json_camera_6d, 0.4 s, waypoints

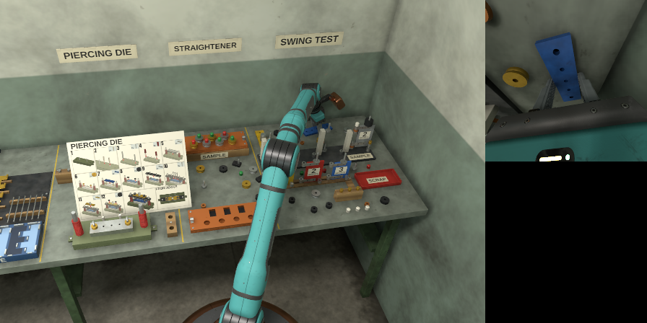R 354 -160 2123, 25 64 73, -40 -62 68, 44. Base. Camera 1300, 3 -74 -67
{"arm": {"position": [0.354, -0.160, 2.123], "rotation": [-0.881, 0.462, -0.105, -0.404, -0.616, 0.676], "gripper": 0.044}, "base": [0.000, 0.000, 0.000]}

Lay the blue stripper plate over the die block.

{"arm": {"position": [0.357, -0.198, 2.084], "rotation": [-0.841, 0.518, -0.159, -0.486, -0.591, 0.644], "gripper": 0.034}, "base": [0.000, 0.000, 0.000]}
